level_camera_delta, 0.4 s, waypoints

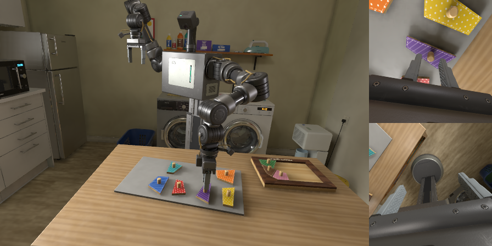R -271 70 1264, 0 100 0, -75 0 66, 110. L 106 483 711, 0 100 0, -2 0 -100, 36. Base. Camera 543, 1 32 95, 100 -5 0

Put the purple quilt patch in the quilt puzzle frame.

R500500500 L500525499500500500500 B500500500
